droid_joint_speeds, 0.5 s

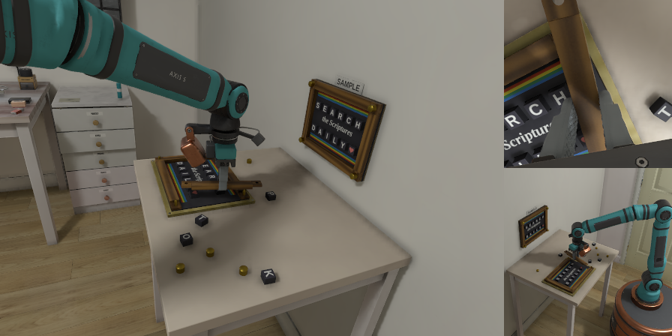R joints -43 2 110 0 68 -135, 494 408 842, 0 0 -100, -3 -100 0, 24. Camera 390 -291 1246, 22 87 -45, 97 -20 9

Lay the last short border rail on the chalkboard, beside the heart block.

[-0.02, -0.05, 0.07, -0.01, -0.03, -0.28, 1.00]
